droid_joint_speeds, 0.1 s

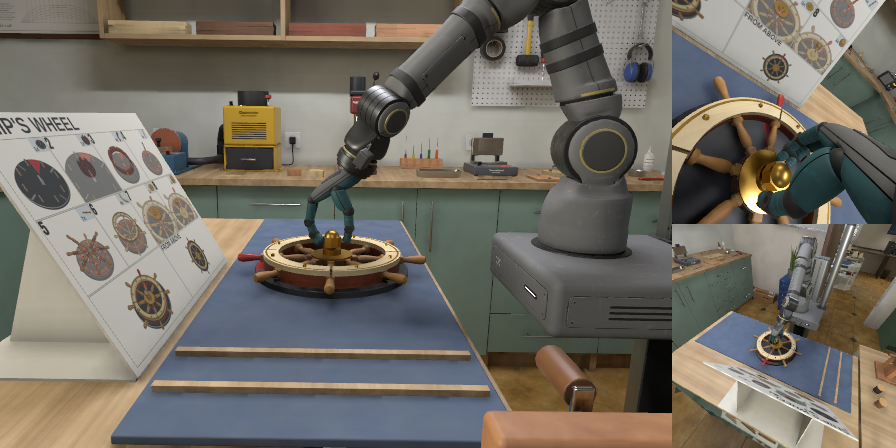R joints 8 12 13 123 -41 25 63, 466 6 71, -14 5 -99, 90 -40 -15, 38, tips 13 14 104, 17 64 105, 4 64 105. Torso joints 578. Base. Camera 450 808 268, 1 -98 -21, -100 -2 1

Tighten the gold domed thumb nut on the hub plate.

[1.83, 0.25, 1.56, -0.06, 1.66, -0.19, -3.40, 0.54, 0.000, 0.000, 0.000, 0.000, 0.000, 0.000, 0.000, 0.000, 0.000, 0.000, 0.000, 0.000, 0.00]
